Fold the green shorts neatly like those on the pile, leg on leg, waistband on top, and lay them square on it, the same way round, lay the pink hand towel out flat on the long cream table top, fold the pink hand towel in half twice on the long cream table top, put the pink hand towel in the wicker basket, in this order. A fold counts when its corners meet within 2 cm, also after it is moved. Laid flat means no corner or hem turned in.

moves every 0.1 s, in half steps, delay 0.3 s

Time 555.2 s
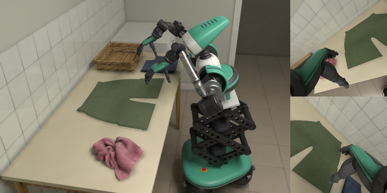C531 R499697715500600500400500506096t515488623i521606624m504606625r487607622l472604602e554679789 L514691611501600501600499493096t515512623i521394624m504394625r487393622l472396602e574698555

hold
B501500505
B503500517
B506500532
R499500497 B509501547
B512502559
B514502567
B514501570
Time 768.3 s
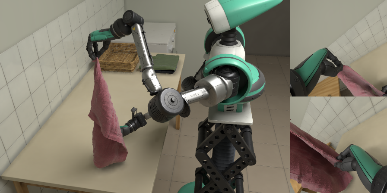C531 R451740538480521404402500521000t516540626i522552626m502551626r487547621l472549609e559700604 L451615527467594508592534480000t515461624i521455624m508450626r487453622l472451609e515632457

R501482513504500500500 L500502500
R504472518507500498500 L497506501502500501500
R507464526510500497500 L498506499503500499500
R507456533511500498500 L498508499503500499500
R508452535511500498500e489480596 L496508499
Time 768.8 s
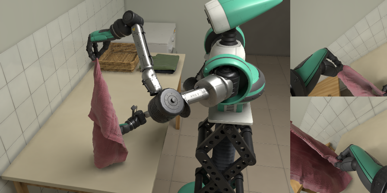C531 R452737540480524405402500521000t516540626i522552626m502551626r487547621l472549609e561701604 L451615527467594508592534481000t515461624i521455624m508450626r487453622l472451609e515632457

R510452536510498497500e500484575 L496510500502500501500
R511450534510498497500e515498540 L496510499504500500500
R509450538512500496500e523506524 L497510497504500500500
R508448541514500497500 L497508497504500500500
R507448543516500497500 L496512499
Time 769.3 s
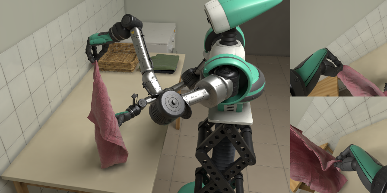C531 R454725551481535408402500521000t516540626i522552626m502551626r487547621l472549609e562699628 L449618527468594511592534482000t515461624i521455624m508450626r487453622l472451609e516634455

R505448543516500497500 L496512500503500499500
R505450543514500497500 L494512500
R508450541514500497500 L494512498504500501500
R508448541514498497500 L496514499504500500500
R508448541514498497500 L496514499504500500500
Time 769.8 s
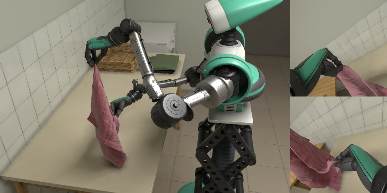C531 R456713561481547414402500521000t516540626i522552626m502551626r487547621l472549609e566699633 L448621526469594513593533483000t515461624i521455624m508450626r487453622l472451609e517636454

R509450544514500497500 L496514499
R508452546516500497500 L496514499503500499500
R507452545516498497500 L496514499504500500500
R507452545514498497500 L496514499
R509454544514500497500 L494516498503500499500
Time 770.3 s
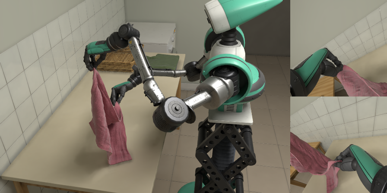C531 R458700573483559421402500521000t516540626i522552626m502551626r487547621l472549609e565695641 L447625526469594516593534484000t515461624i521455624m508450626r487453622l472451609e518638452

R509454544516500497500 L494516498504500500500
R508452546517502500500 L496516499504500500500
R508454548516502502500 L496516500
R508456548516504504500 L496516500503500499500
R508456548517504506500 L496516500504500500500
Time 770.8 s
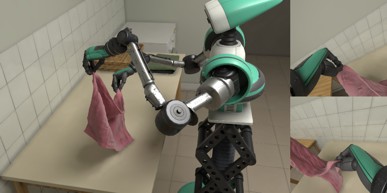C531 R461688586484570431402499521000t515541625i522552626m502551626r487547621l472549609e563688650 L445630526469593520593534485000t515461624i521455624m508450626r487453622l472451609e520640451

R508456548517504506500 L496518499
R506458547518506504500 L496518499503500499500
R506456547518506504500 L496518499504500500500
R505458549515504506500 L494518498504500500500
R504458551515504506500 L494518498
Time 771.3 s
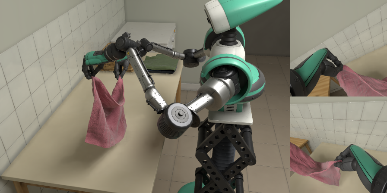C531 R463676599478579443403491525000t516541625i522552626m502551626r487547621l472549609e564681657 L444635526470593523593534486000t515461624i521455624m508450626r487453622l472451609e522642449

R504460551518506504500 L496520499503500499500
R503460550518506504500 L496520500504500500500
R503462550517504506500e506470524 L494520498
R502460552517504506500 L494520498503500499500
R504462553517506506500 L496522500504500500500
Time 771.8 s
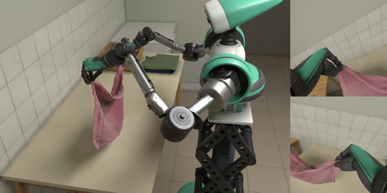C531 R464665613472586457406483528000t516541625i522553626m502551626r487547621l472549609e564674663 L443640526471592526593533487000t515461624i521455624m508450626r487453622l472451609e523644448

R504464553517506506500 L496522500504500500500
R502464552517504506500 L496522499503500499500
R501468548516504504500 L496520499503500499500
R502474539514504503500 L496516499
R501480530511504504500 L496512499503500499500
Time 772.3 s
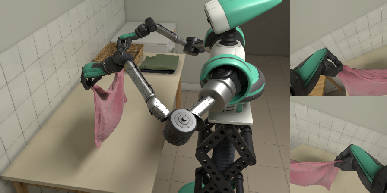C531 R464654629464590474408472528000t516541625i522553626m502551626r487547621l472549609e567666670 L441647526471591529594533488000t515461624i521455624m508450626r487453622l472451609e525647446

R500486522507504503500 L498508499
R500492513504502501500 L500504500
hold
hold
hold
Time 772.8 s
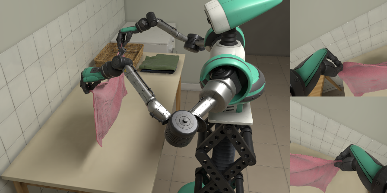C531 R464650637462591483410467529000t516541625i522553626m502551626r487547621l472549609e568663671 L440650526472591531594533489000t515461624i521455624m508450626r487453622l472451609e526648445

hold
hold
hold
hold
hold
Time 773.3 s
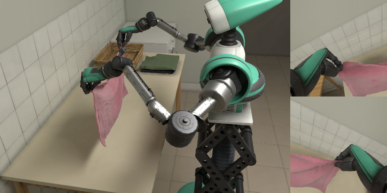C531 R464650637461591483410467529000t516541625i522553626m502551626r487547621l472549609e568663671 L440650526472591531594533489000t515461624i521455624m508450626r487453622l472451609e526648445

hold
hold
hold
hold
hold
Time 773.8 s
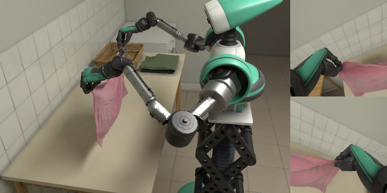C531 R464650637461591483410467528000t516541625i522553626m502551626r487547621l472549609e568663671 L440650526472591531594533489000t515461624i521455624m508450626r487453622l472451609e526648445

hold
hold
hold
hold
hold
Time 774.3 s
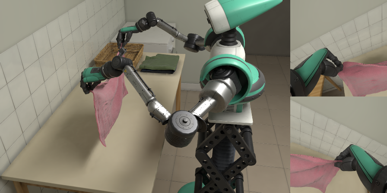C531 R464650637461591483410467528000t516541625i522553626m502551626r487547621l472549609e568663671 L440650526472591531594533489000t515461624i521455624m508450626r487453622l472451609e526648445

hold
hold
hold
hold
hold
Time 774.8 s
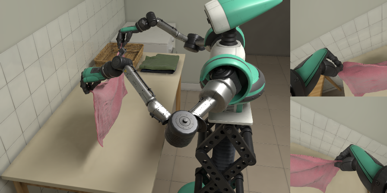C531 R464650637461591483410467528000t516541625i522553626m502551626r487547621l472549609e568663671 L440650526472591531594533489000t515461624i521455624m508450626r487453622l472451609e526648445

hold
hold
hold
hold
R496500500502500501500 L493500502501500503500
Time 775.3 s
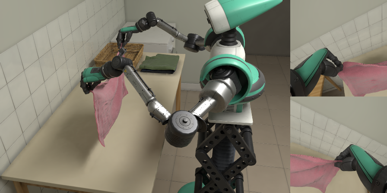C531 R464650637461591483410467528000t516541625i522553626m502551626r487547621l472549609e568663671 L440650526472591531594533489000t515461624i521455624m508450626r487453622l472451609e526648445

R489504502 L486504503e497498503
R479506505503500503500 L479508505
R469508508505500504500 L471508504500498504500
R462512509505500504500 L464512506
R458514510507502505500 L457512507500498504500
R455514511507502505500 L454512508502498507500
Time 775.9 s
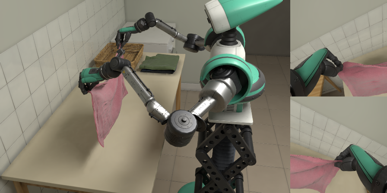C531 R462650638461591485410466528000t516541625i522553626m502551626r487547621l472549609e567663671 L438651526471590531593534489000t515461624i521455624m508450626r487453622l472451609e525648446

R455514511507500505500 L454514508502500507500
R456512509507500505500 L454514508502500507500
R456514509507502505500 L455514507502498507500
R455514511508502507500 L457514507500498506500
R455514511508500507500 L456514509500498504500
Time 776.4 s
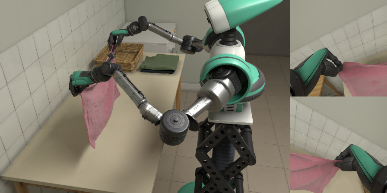C531 R450654641457590490412461526000t516541625i522553626m502551626r487547621l472549609e561664667 L426654528466589532592538491000t515461624i521455624m508450626r487453622l472451609e520651452

R455512511507500505500 L454512508502498507500
R455512511507502505500 L454512508502498507500
R456512509506502507500 L455514507502498507500
R456514509507500505500m503487493 L457514507502498507500e481500527
R455514511507500505500 L456514509500498506500
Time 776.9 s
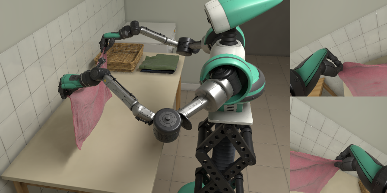C531 R437658644454589496414456524000t516541625i522553626m502551626r487547621l472549609e554665662 L413658531461586532590543492000t515461624i521455624m508450626r487453622l472451609e515654459

R455512511508502507500 L454512508500498504500
R455514511509502505500 L454514508502498505500
R456514509507500505500 L455514507502498507500
R456514509507500505500 L457514507502498507500
R455512511506502507500 L456514509502498507500
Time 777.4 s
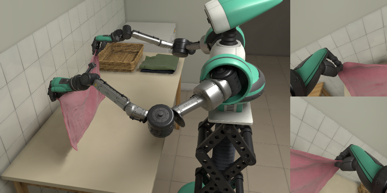C531 R425662647450586502416450522000t516541625i522553626m501551626r487547621l472549609e548664656 L400662533457584532588548494000t515461624i521455624m508450626r487453622l472451609e510655468

R455512511506502507500 L456514509502498507500
R458514510509502505500 L457512507500498506500
R462512509507502505500 L461510507500498504500
R469508508505500504500 L467508507500498504500
R479506505503500503500 L477508504
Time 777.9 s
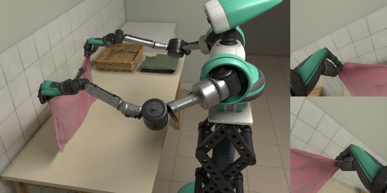C531 R412666650446584508418446519000t516541625i522553626m501551626r487547621l472549609e540661649 L388666536451581533585553496000t515461624i521455624m508450626r487453622l472451609e506655479

R486504503503500503500 L484504503501498503500
R492500504
hold
hold
hold
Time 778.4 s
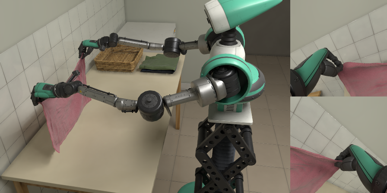C531 R404668652444582512420443517000t516542625i522553626m501551626r487547621l472549609e535657643 L379668538448579533583555497000t515461624i521455624m508450626r487453622l472451609e503652489

hold
hold
hold
hold
hold
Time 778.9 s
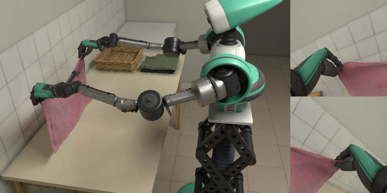C531 R404668653443582512420442517000t516542625i522553626m501551626r487547621l472549609e534657642 L379668538448579533583556498000t515461624i521455624m508450626r487453622l472451609e503652489

hold
hold
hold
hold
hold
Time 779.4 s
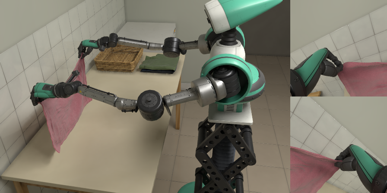C531 R404668653443582512420442517000t516542625i522553626m501551626r487547621l472549609e534657642 L379668538448579533583556498000t515461624i521455624m508450626r487453622l472451609e503652489

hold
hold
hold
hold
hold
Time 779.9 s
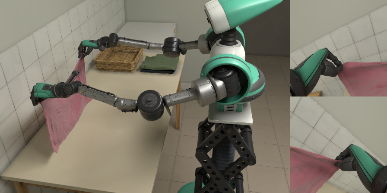C531 R404668653443582512420442517000t516542625i522553626m501551626r487547621l472549609e534657642 L379668538448579533583556498000t515461624i521455624m508450626r487453622l472451609e503652489

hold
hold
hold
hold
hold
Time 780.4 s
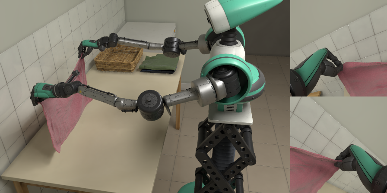C531 R404668653443582512420442517000t516542625i522553626m501551626r487547621l472549609e534657642 L379668538448579533583556498000t515461624i521455624m508450626r487453622l472451609e503652489

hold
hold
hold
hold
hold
